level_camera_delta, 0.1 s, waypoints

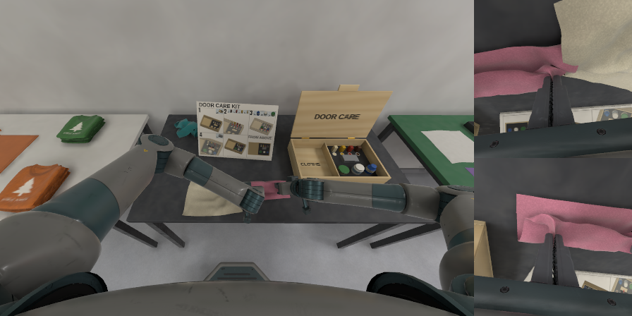R 199 729 398, -22 83 52, -97 -15 -18, 3. L 34 730 384, -5 80 59, -100 0 -8, 2. Base. Head 0 52. Camera 771, 0 79 61, 100 0 0

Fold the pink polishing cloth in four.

R508508493503501500503 L501507493501500500498 B500500500 E501500
